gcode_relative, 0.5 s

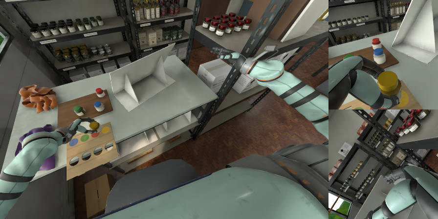R 462 -375 338, 42 90 10, 89 -40 -22, 81, tips 13 -10 103, 18 89 104, 3 90 105. L 433 226 71, 9 -59 -80, -99 -15 0, 40, tips 13 -12 105, 18 -64 105, 3 -63 105. Base. Camera 88 -23 585, 54 -18 -82, -30 -95 1

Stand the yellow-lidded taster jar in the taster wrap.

T1 G91 G1 X0.2 Y-0.3 Z-0.2
T2 G91 G1 X7.1 Y-23.1 Z-31.7 A0.0 B0.0 C0.0 S24.7
